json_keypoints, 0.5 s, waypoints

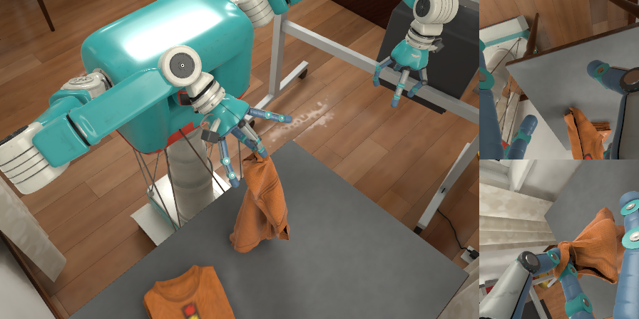R 478 -126 1215, 72 25 -65, -69 12 -71, 0, tips 0 -3 123, 75 0 122, 0 4 127, -84 0 118. L 492 342 1081, 1 -24 -97, 87 48 -11, 73, tips 0 43 123, 90 0 114, 0 -43 123, -90 0 114. Base. Camera 800 -471 1841, -43 39 -81, 68 74 0
{"right": {"points": [392.1, -155.2, 1293.0, 485.1, -127.0, 1221.9, 471.3, -124.6, 1207.6], "thumb": [0.0, -2.9, 123.1], "index": [75.4, 0.0, 122.1], "middle": [0.0, 3.6, 126.9], "ring": [-83.6, 0.0, 118.5]}, "left": {"points": [491.0, 370.6, 1197.0, 532.1, 363.7, 1075.3, 451.3, 319.6, 1085.8], "thumb": [0.0, 43.3, 123.1], "index": [90.1, 0.0, 113.8], "middle": [0.0, -42.8, 123.3], "ring": [-90.1, 0.0, 113.8]}, "base": [0.0, 0.0, 0.000]}

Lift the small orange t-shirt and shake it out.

{"right": {"points": [399.6, -121.7, 1246.9, 488.4, -87.8, 1173.1, 474.0, -85.3, 1159.5], "thumb": [0.0, 28.2, 94.0], "index": [75.7, 0.0, 121.5], "middle": [0.0, -47.2, 72.7], "ring": [-85.3, 0.0, 117.9]}, "left": {"points": [492.0, 409.4, 1178.1, 533.4, 410.1, 1056.3, 452.6, 365.5, 1063.7], "thumb": [0.0, 42.6, 123.0], "index": [94.3, 0.0, 109.9], "middle": [0.0, -43.0, 123.5], "ring": [-94.3, 0.0, 109.9]}}
